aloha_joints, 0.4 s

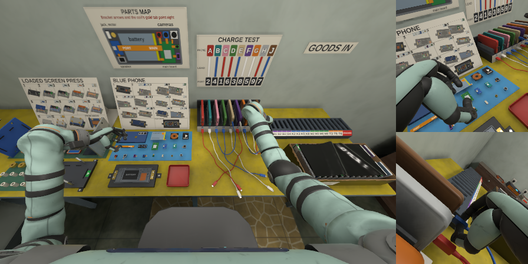R joints 42 13 -3 60 4 -111 130, 581 -369 879, 16 -16 -97, 5 -98 17, 0, tips 15 32 90, 16 44 92, 5 38 52. L joints 4 30 21 124 104 -109 53, 377 284 1013, -8 -57 -82, -99 15 0, 14, tips 14 -21 91, 14 -58 91, 6 -37 62. Torso joints 320. Base. Head 0 49. Camera 96 0 1443, 62 0 -79, 0 -100 0
[0.075, 0.528, 0.373, 2.156, 1.809, -1.908, 0.921, 0.17, 0.014, -0.021, 0.091, 0.014, -0.058, 0.091, 0.006, -0.037, 0.062, 0.726, 0.225, -0.047, 1.041, 0.067, -1.932, 2.264, 0.00, 0.015, 0.032, 0.090, 0.016, 0.044, 0.092, 0.005, 0.038, 0.052, 0.320, 0.000, 0.000, 0.000, -0.003, 0.850]

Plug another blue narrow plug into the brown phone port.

[0.078, 0.527, 0.371, 2.151, 1.807, -1.908, 0.918, 0.18, 0.014, -0.021, 0.091, 0.014, -0.058, 0.091, 0.006, -0.037, 0.062, 0.731, 0.219, -0.041, 1.029, 0.044, -1.909, 2.320, 0.00, 0.021, 0.055, 0.074, 0.023, 0.021, 0.070, 0.005, 0.038, 0.052, 0.320, 0.000, 0.000, 0.000, -0.002, 0.850]
